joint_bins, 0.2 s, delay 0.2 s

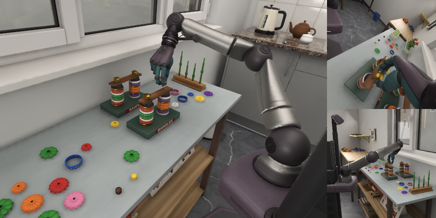R joints 29 62 93 64 -29 98 -77, 526 149 181, 0 0 -100, -54 84 0, 21, tips 15 29 124, 24 66 125, 7 64 125, -10 42 56, -22 42 51. Torso joints 467. Base. Camera -120 596 536, 69 -49 -53, -54 -84 8

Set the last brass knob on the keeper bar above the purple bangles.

131 129 128 131 128 127 126 16 128 128 128 128 128 128 128 128 128 128 128 128 128 128 128 128 128 128 128
